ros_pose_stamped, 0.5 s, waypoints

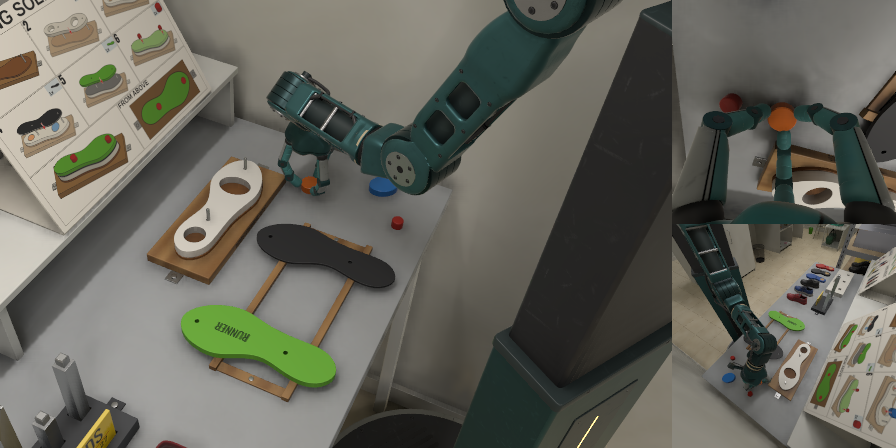R 486 23 21, 0 0 -100, -40 91 0, 31, tips 0 -27 153, 20 11 152, -19 11 153. Base. Camera -366 593 934, 57 -43 -71, -54 -84 8
pose: {position: {x: 0.4859, y: 0.0225, z: 0.0210}, orientation: {x: -0.206, y: 0.978, z: 0.000, w: 0.000}}
gripper: {position: 0.0309}
thumb: {thumb_x: 0.0000, thumb_y: -0.0269, thumb_z: 0.1528}
index: {index_x: 0.0195, index_y: 0.0113, index_z: 0.1522}
middle: {middle_x: -0.0189, middle_y: 0.0109, middle_z: 0.1529}
base: {forward: 0.0000, left: 0.0000, turn_left: 0.000}

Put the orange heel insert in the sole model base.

pose: {position: {x: 0.4855, y: 0.0225, z: 0.0375}, orientation: {x: -0.206, y: 0.978, z: 0.000, w: 0.004}}
gripper: {position: 0.0146}
thumb: {thumb_x: 0.0000, thumb_y: -0.0115, thumb_z: 0.1461}
index: {index_x: 0.0009, index_y: 0.0005, index_z: 0.1424}
middle: {middle_x: 0.0003, middle_y: 0.0001, middle_z: 0.1422}
base: {forward: -0.0001, left: 0.0000, turn_left: 0.000}
